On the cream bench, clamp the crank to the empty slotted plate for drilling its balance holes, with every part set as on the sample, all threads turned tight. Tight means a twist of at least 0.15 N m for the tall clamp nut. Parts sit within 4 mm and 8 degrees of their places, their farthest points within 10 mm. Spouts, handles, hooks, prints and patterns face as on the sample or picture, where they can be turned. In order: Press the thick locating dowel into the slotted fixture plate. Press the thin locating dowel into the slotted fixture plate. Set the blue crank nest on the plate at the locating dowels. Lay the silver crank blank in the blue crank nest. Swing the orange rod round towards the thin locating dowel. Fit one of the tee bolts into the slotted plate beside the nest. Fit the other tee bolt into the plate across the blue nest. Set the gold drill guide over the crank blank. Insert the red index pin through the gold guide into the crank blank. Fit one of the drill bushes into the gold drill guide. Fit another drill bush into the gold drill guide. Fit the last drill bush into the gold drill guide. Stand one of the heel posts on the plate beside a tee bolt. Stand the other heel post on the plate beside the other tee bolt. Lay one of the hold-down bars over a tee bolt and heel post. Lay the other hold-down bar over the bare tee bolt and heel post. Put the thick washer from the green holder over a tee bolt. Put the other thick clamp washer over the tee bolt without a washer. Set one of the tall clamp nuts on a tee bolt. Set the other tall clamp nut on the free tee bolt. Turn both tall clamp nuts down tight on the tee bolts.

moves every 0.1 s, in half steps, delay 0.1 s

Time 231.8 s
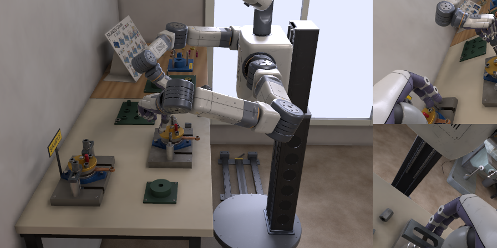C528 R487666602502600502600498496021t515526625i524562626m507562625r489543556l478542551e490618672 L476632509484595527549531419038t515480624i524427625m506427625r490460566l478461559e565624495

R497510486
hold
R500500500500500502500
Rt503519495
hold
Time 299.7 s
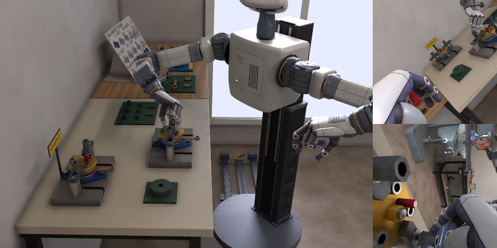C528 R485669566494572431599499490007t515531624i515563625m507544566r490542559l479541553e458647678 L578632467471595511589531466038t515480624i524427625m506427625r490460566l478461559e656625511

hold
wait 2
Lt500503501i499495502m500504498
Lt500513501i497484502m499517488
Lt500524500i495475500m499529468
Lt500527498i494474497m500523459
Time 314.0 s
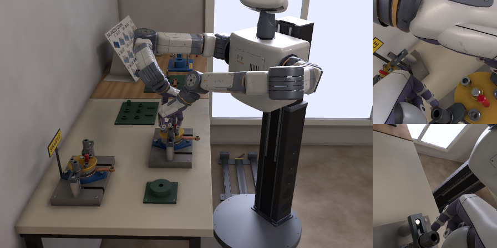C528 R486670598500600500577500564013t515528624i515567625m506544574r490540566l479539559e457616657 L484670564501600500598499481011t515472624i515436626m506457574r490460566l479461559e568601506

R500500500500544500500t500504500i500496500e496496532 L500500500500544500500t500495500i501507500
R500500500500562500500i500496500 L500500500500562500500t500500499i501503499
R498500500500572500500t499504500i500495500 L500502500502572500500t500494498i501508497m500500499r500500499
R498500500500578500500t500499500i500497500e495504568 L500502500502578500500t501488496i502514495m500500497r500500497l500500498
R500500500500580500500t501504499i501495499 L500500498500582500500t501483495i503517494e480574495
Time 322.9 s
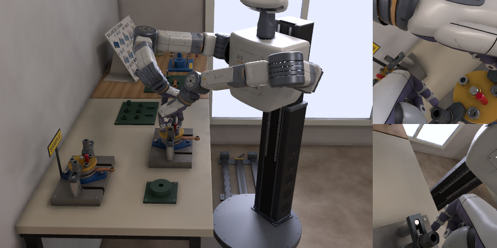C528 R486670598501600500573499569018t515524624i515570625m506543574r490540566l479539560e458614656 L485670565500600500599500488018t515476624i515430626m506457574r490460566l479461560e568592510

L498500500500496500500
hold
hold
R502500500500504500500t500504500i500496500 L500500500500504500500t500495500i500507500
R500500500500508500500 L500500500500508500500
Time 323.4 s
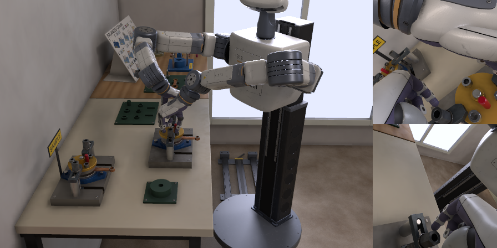C528 R486670598500600500572500569017t515524624i515569625m506543574r490540566l479539560e457614656 L484670565500600500599500488016t515475625i515431626m506457574r490460566l479461560e568592511

R500500500500516500500i500496500 L500500498500516500500t500495500i500507500
R500500500500524500500t500503500i500496500 L502500500500524500500t500495500i501508500
R500500500500542500500t500503500i500496500 L502502500500540498500t500496500i501507500
R500500500500558500500t500503500i500495500e495498542 L500502500500556498500t500498499i500505498
R500500500500566500500t499503500i500495500 L498502500502566500500t501491497i502511496m500500498r500500498l500499498
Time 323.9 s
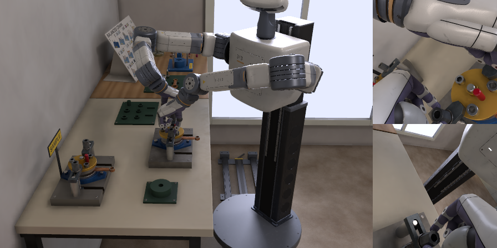C528 R486670598500600500592500539009t515529624i515563626m506543574r490540566l479539560e457614662 L484670565501600500589499455009t515471625i515439626m506457574r490460566l479461560e569596508

R498500500500570500500t499500500i500498499 L500502500502572500500t501485495i502515494m500500497r500500497l500500497
R498500500500574500500t501507498i501493497m500500499r500500499l500501499e500496566 L500500498500576500500t502483495i503516494
R500500500500580500500t503513496i502487495m500500497r500500497l500500497 L500500498500582500500t501483495m500500497r500500497l501500497
R500498500500590500500t503515495i502485495l501500497 L500500500500592500500i503516494m500500497r500500497
R500498500500600500500m500500497r500500497l501500497e512490589 L500500500502602500500m500500497l501499498e440556524
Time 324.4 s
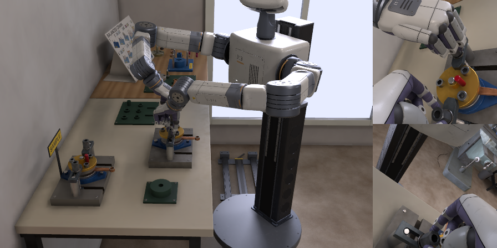C528 R486670598500600501597500476007t515531624i516562625m506544572r490540564l479539557e457614680 L484670564501600500545499411007t515470624i516439626m506456570r490460561l479461556e564615505

R500498500500604500500t502514496m500500497r500500497l501501497 L500500500502606500500i502517494m500500497r500500497l500500498
R500498502498602500500m500500497e523474582 L500500500502604502500
R500498502498594500500m500500497r500500497l500500498 L500500500500594502500m500500497r500499497l500500498
R502498500500588500500m500500497l500500498e525454546 L500498500500588500500e430502555
R502498498500580500500m500500497r500501497l500500498 L500498500498580500500m500500497l500499498
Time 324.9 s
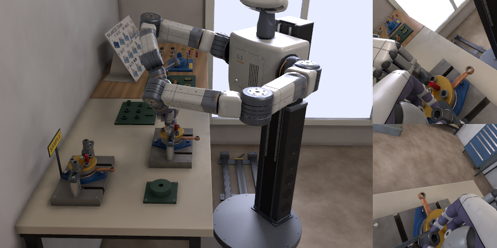C528 R486670598500600501545500411007t515531624i515561625m507544568r490540559l479540554e462607698 L484670565501600501461501408007t515470624i515439626m506456566r491459558l479460553e547622517

R500498500500568500500 L500498500498570500500r499499499
R502498500498548500500m500500497l500501498e514464505 L502498500498548500500
Rr499501498 Lm500499498r499499499l500499499
R502498498500506500500 L500498498500504500500
R500498498m500501498r499501499l500501499
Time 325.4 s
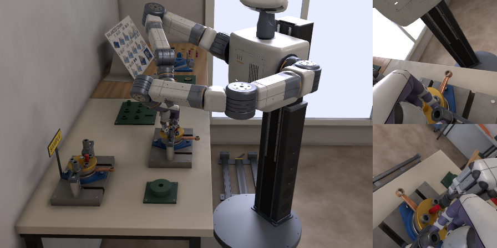C528 R486670598500600500512500401007t515531624i515561625m507544564r490542556l479541551e465599699 L484670565501600500432501427008t515470624i515439626m506455563r490458556l478459551e540622524

Lr500499499l500499500
hold
Rt502513496i502488496r500501500 Lt502486496i503515495
R500498500500498500500t501506499i501494499 L502500500t501494498i501507498
R500498500500496500500t500499500i500501500r500499500 L502500500498498500500t500501500i500499500r500501500l500501500
R500500500500490500500t500497500i500502500r500499500 L502500500498490500500t500502500i499497500
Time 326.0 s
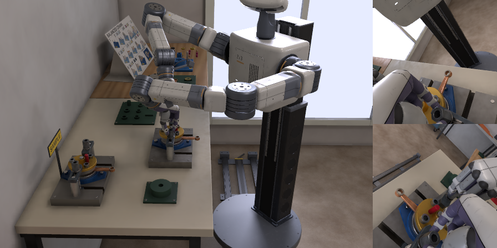C528 R486670598500600500513500401008t515530624i515562625m507545562r490543556l478542551e465600699 L484670565501600500432501427009t515470624i516439626m506455562r490457556l478458551e540622524

R500500500500482500500t500496500i500504500 L500500500500480500500t500504500i499496500e513492487
R500500500500462500500t500495500i500506500m500499504r500499502l500500502 L500500500500462500500t500507500i499492499m500500502r500500503l501500501
R500500500502440500500m500499506r500499506l500499503 L500500498500440500500t500504500m500501507r500501504l501502505
R500502500500424500500m500500507l501498506 L500500498500424500500i500496500m500501505r500501507l501501504
R500502500500410500500m500500506l500499504 L500502498500410500500m500501507e566494442
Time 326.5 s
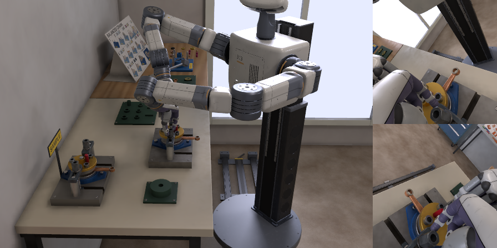C528 R486670598500600501544500410017t515524624i515569625m507544567r490540560l478541553e462607697 L484670565501600499460500408019t515476624i514430625m506456567r490459559l478460554e548622516

R500500500500400500500m500500502r500500502l500500502 L500500500500402502500m500500505r500500502l500500502
R502500500500396500500m500500502r500500502l500500502 L500498500500396502500i500501500m500500505r500500502e580470447
R502500498500394500500m500500502r500500502 L502500500500396502500r500500502l500500502
R500500498500400500500r500500502e488512411 L500500500500402502500m500500502e562444472
R500500500500408498500m499500502r500500502l500500502 L500500502502408502500r500500502l501500502e547420491
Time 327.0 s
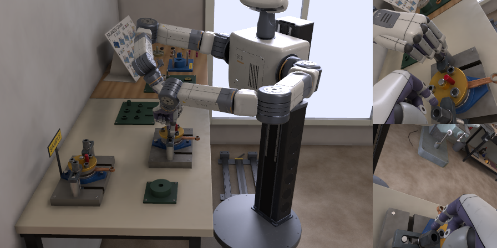C528 R486670598500600500597500478018t515524624i515569625m507544572r490541564l478540558e457613678 L484670564501600499545499411018t515476624i515429626m506457573r490460564l478460557e566613505

R500500502500418500500 L500498502502418502500
R500500502500426500500m500500502l501500501e502498434 L502498502500426500500
R500502500500432502500l501499501 L500498502500432500500l500500501e502412532
R500500500500434500500 L500500500500434500500
R500500500500436500500 L500500500500434500500
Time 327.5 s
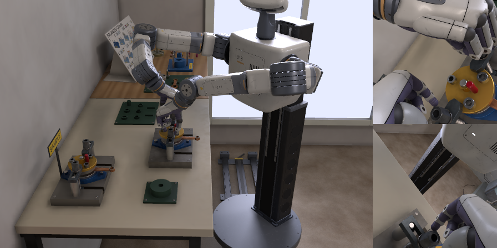C528 R486670598500600500590500544018t515524624i516569625m506544574r490540566l479539560e457613661 L484670564501600500591499459018t515476624i515429626m506457574r490460566l479460559e569591510

R500502500500446500500 L500500500500444500500
R498500498500470502500 L498498500500468502500
L498500500500488500500
R500500500
hold
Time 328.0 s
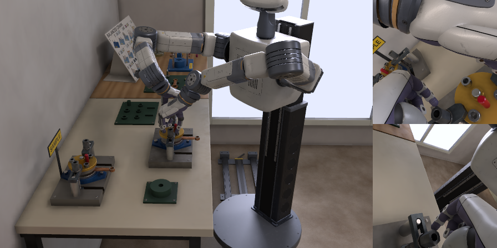C528 R486670598500600500572500570018t515524624i516569625m507544574r490540566l479539560e458614656 L484670564501600500599499489018t515476624i515429626m506457574r490460566l478460559e567586514

hold
hold
R500500500500504500500t500504500i500496500 L500500500500504500500t500496500i500506500
R500500500500508500500 L500500500500510500500
R500500500500516500500t500504500i500496500 L500500500500516500500t500496500i500506500
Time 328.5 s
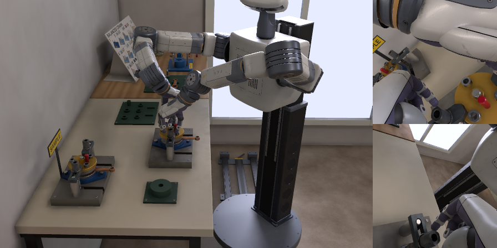C528 R486670598500600500573500568015t515526624i516568625m507544574r490540566l479539560e457614657 L484670565501600500599499488015t515474624i515432626m506457574r490460566l478460559e567587514

R500500500500524500500t500503500i500496500e499494512 L500500500500524500500t500496500i501506500
R500500500500540500500t500503500i500496500 L500500500500540500500i501506500
R500500500500556500500t500503500i500495500 L500500500502556500500t500496500i501507500e513560463
R498500500500564500500t500501500i499500500 L500500500502564500500t500497499i500505498e511592453
R498500500500568498500t501504499i501495498m500500499l500500499 L500502498500570500500t500491497i501510496m500500498r500500498l501500499
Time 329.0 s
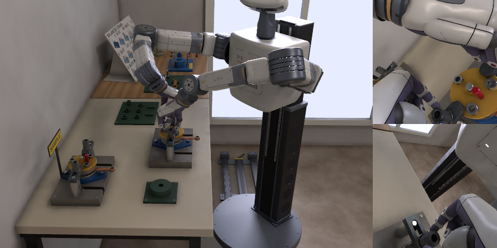C528 R486670598500600500592500540009t515529624i515563626m507544575r490540566l479539560e457613665 L484670565501600500590499456009t515471625i516438627m506457574r490460566l478460559e569598507

R500500500500574500500t502510497i502489496m500500497r500500497l500500498e498502564 L500502498500576500500t501485495i502515494m500500497r500500497l501500497
R500500500500580500500t502515496i503484495l501500497 L500500500500580500500t501484495m500500497
R500500502500590500500m500500497r500500497e507490581 L500500500500590500500i503516495m500500497r500500497l501500497
R500500502500598500500m500500497r500500497l501501497 L500500500500600500500m500500497r500500497
R500500500500602500500i501486495m500500497e518482589 L500500500502604500500m500500497l500500498e431542538
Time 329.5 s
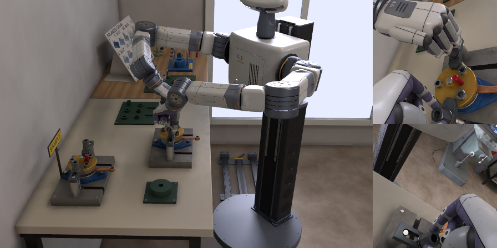C528 R486670598500600501595500470007t515531624i517562625m507544571r490540563l479539557e457612684 L484670564501600500539499408007t515470624i516439626m506456570r490460562l479460556e561617506

R500500500498604500500m500500497r500500497l500500498 L500500500502606500500m500500497r500500497l500500498
R500498500498600500500m500500497r500500497l500500498e526466568 L500500500500602500500
R500498500500594500500 L500500500500594500500m500500497r500499497l500499498
R500498500500582500500m500500497r500501497l500501498e524442526 L502500498498584500500e440498556
R502498500498570500500 L502498498498570500500m500500497r500499498l500499498
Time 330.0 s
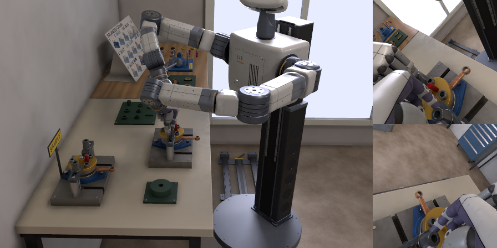C528 R485670598500600501538501408007t515530624i515562625m507544567r490540559l479540553e463603698 L484670565501600501454501411007t515470624i516439626m507456566r490459558l479460553e544622520

R502498500498546500500m500500497l500501498e512474507 L500498498498544500500
hold
R500498498m500501498r500501499l500501499 L500498500498504500500t502485496m500499499r499499499l500499499
hold
hold
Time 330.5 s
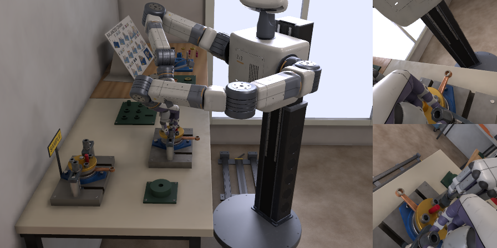C528 R486670598500600500512500401008t515530624i515562625m507545563r490542556l478541551e465599699 L484670565501600500432501427008t515470624i516439626m507456563r490458556l478458551e540622524

R500500500500498500500t501509498i501492498 L500500500500498500500t501491498i501510497
R500500500500496500500t500502500i500499500 L500500498500496500500t500498500i500502500
R500500500500488500500t500498500i500502500 L500500498500488500500t500502500i500498500
R500500500500476500500t500496500i500503500 L500500500500476500500t500504500i500496500
R500502500500454500500t500494500i500505500m500500502r500499502l500499501e486538495 L500502500500454500500t500507499i500491499m500500502r500501502l500501501e532496468
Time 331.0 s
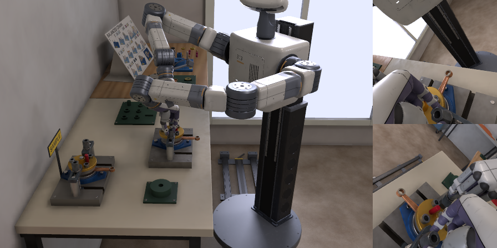C528 R486670598500600500519500402011t515529624i515564625m507545563r490542556l478541551e464601699 L484670564501600500436501423011t515472624i516437626m507455563r490458556l478458551e541622523

R500502500502436500500i500505500m500498504 L500500500500436502500t500506500i499492499m500501505l501503503
R500502500500420500500i500504500m500499506r500499506l501498505 L500500498500420502500t500502500i499496499m500500506r500501506l500501504
R500500498500408500500t500499500m499500506l501499504 L500500498500408500500i499499500m500500506l500501503e570488443
R500500500500398500500m499500506e477530428 L502500498500398500500m500500506l501501505
R500498500500392500500m500500505r500500502l500500502 L502498500500394500500m500501504r500500502l501501504
